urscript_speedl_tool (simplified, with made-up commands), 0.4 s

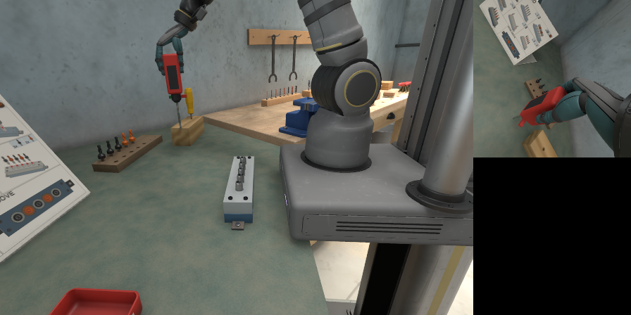R -183 27 727, 3 100 4, -99 3 -16, 37, tips 15 18 108, 21 67 108, 2 68 111. Base. Camera 1167, -2 39 92, 100 4 0

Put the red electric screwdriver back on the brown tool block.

speedl(in_tool([-0.258, 0.017, 0.006, 0.03, 0.01, 0.50]), a=5)
rq_move(184)
set_thumb([0.000, 0.000, 0.000])
set_index([0.000, 0.000, 0.000])
set_middle([0.000, 0.000, 0.000])
set_base([0.000, 0.000, 0.000])
